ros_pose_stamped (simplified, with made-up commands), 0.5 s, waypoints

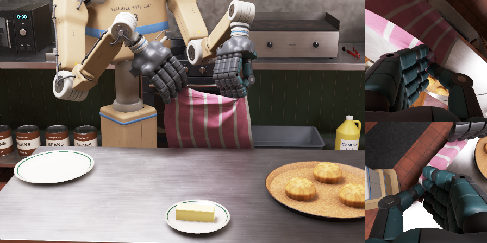R 469 -136 1125, 24 53 -81, 97 -18 16, 0, tips 0 -17 180, 43 3 183, 14 3 183, -14 3 183, -43 3 183. L 616 12 1119, 23 -32 -92, 17 94 -29, 0, tips 0 16 180, 43 -4 184, 14 -4 184, -14 -4 184, -43 -4 184. Camera 1705 -1188 1592, -70 62 -34, 67 75 -1
right_pose: {position: {x: 0.4693, y: -0.1362, z: 1.1247}, orientation: {x: -0.717, y: -0.626, z: -0.278, w: 0.129}}
right_gripper: {position: 0.0000}
right_thumb: {thumb_x: 0.0000, thumb_y: -0.0167, thumb_z: 0.1800}
right_index: {index_x: 0.0427, index_y: 0.0032, index_z: 0.1834}
right_middle: {middle_x: 0.0142, middle_y: 0.0033, middle_z: 0.1834}
right_ring: {ring_x: -0.0142, ring_y: 0.0033, ring_z: 0.1834}
right_little: {little_x: -0.0427, little_y: 0.0032, little_z: 0.1834}
left_pose: {position: {x: 0.6159, y: 0.0119, z: 1.1195}, orientation: {x: 0.068, y: 0.977, z: -0.157, w: 0.129}}
left_gripper: {position: 0.0000}
left_thumb: {thumb_x: 0.0000, thumb_y: 0.0157, thumb_z: 0.1803}
left_index: {index_x: 0.0427, index_y: -0.0044, index_z: 0.1836}
left_middle: {middle_x: 0.0142, middle_y: -0.0045, middle_z: 0.1836}
left_ring: {ring_x: -0.0142, ring_y: -0.0045, ring_z: 0.1836}
left_little: {little_x: -0.0427, little_y: -0.0044, little_z: 0.1836}

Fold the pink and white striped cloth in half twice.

right_pose: {position: {x: 0.5274, y: -0.1933, z: 1.1027}, orientation: {x: -0.735, y: -0.638, z: -0.224, w: 0.047}}
right_gripper: {position: 0.0004}
right_thumb: {thumb_x: 0.0000, thumb_y: 0.0052, thumb_z: 0.1697}
right_index: {index_x: 0.0427, index_y: -0.0067, index_z: 0.1789}
right_middle: {middle_x: 0.0142, middle_y: -0.0067, middle_z: 0.1789}
right_ring: {ring_x: -0.0142, ring_y: -0.0067, ring_z: 0.1789}
right_little: {little_x: -0.0427, little_y: -0.0067, little_z: 0.1788}
left_pose: {position: {x: 0.6733, y: -0.0461, z: 1.0968}, orientation: {x: 0.069, y: 0.986, z: -0.104, w: 0.107}}
left_thumb: {thumb_x: 0.0000, thumb_y: -0.0075, thumb_z: 0.1689}
left_index: {index_x: 0.0427, index_y: 0.0057, index_z: 0.1790}
left_middle: {middle_x: 0.0142, middle_y: 0.0057, middle_z: 0.1790}
left_ring: {ring_x: -0.0142, ring_y: 0.0057, ring_z: 0.1790}
left_little: {little_x: -0.0427, little_y: 0.0057, little_z: 0.1790}
